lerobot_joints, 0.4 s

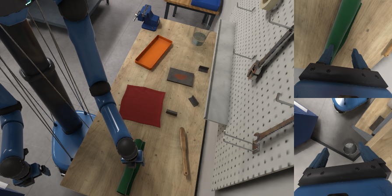R joints 15 -8 117 0 -108 0, 369 -293 947, 1 0 -100, 26 97 0, 94. L joints -16 30 70 -10 -92 -29, 630 96 974, 17 13 -98, 67 71 21, 59. Torso joints 806. Base. Camera 779 -78 1930, -35 42 -84, 68 73 8
{"right_j1.pos": 15.0, "right_j2.pos": -8.4, "right_j3.pos": 116.7, "right_j4.pos": 0.0, "right_j5.pos": -107.9, "right_j6.pos": 0.0, "right_grip.pos": 100, "left_j1.pos": -16.1, "left_j2.pos": 30.1, "left_j3.pos": 69.9, "left_j4.pos": -9.7, "left_j5.pos": -92.3, "left_j6.pos": -28.5, "left_grip.pos": 63, "t1.pos": 806.2, "forward.pos": 0.0, "left.pos": 0.0, "turn_left.pos": 0.0}

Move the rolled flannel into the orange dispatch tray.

{"right_j1.pos": 15.0, "right_j2.pos": -8.3, "right_j3.pos": 116.6, "right_j4.pos": 0.0, "right_j5.pos": -107.8, "right_j6.pos": 0.0, "right_grip.pos": 100, "left_j1.pos": -18.6, "left_j2.pos": 25.0, "left_j3.pos": 76.3, "left_j4.pos": -13.2, "left_j5.pos": -88.7, "left_j6.pos": -43.8, "left_grip.pos": 63, "t1.pos": 806.3, "forward.pos": 0.0, "left.pos": 0.1, "turn_left.pos": 0.0}
